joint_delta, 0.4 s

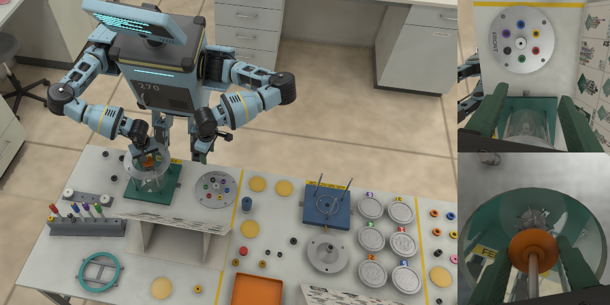R joints 113 11 -110 107 92 -70 56, 367 2 168, -1 0 -100, 61 -79 0, 51. L joints 140 60 -117 122 -74 84 -44, 384 282 316, 1 0 -100, 98 -19 1, 56. Torso joints 485. Base. Camera 1224 545 1539, -58 -12 -81, -21 98 0

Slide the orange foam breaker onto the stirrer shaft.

R500500500500500500500515 B500500500
